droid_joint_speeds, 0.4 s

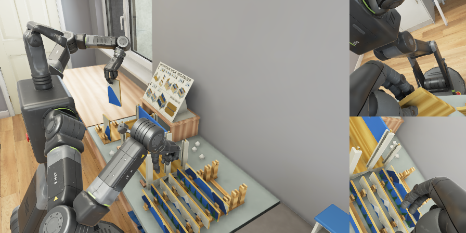R joints 139 113 -104 124 102 -90 -13, 266 -427 1162, 1 0 -100, 87 50 1, 36, tips 15 22 124, 24 72 126, 6 72 125, -10 40 66, -21 39 59. L joints 132 52 -126 91 147 -108 -117, 347 296 1205, 0 0 -100, 89 45 0, 3, tips 15 -36 124, 24 -54 125, 5 -54 125, -10 -40 62, -19 -35 58. Torso joints 384. Base. Camera -61 -988 1719, 48 73 -49, 85 -53 4

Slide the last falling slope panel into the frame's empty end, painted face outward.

[0.00, 0.00, 0.00, 0.00, 0.00, 0.00, 0.00, 0.63, 0.000, 0.000, 0.000, 0.000, 0.000, 0.000, 0.000, 0.000, 0.000, 0.000, 0.000, 0.000, 0.000, 0.000, 0.000, -0.14, -0.39, 0.39, -0.23, 0.25, 0.29, 0.75, 1.00, 0.000, 0.000, 0.000, 0.000, 0.000, 0.000, 0.000, 0.000, 0.000, 0.000, 0.000, 0.000, 0.000, 0.000, 0.000, 0.001, 0.000, 0.000, 0.000]
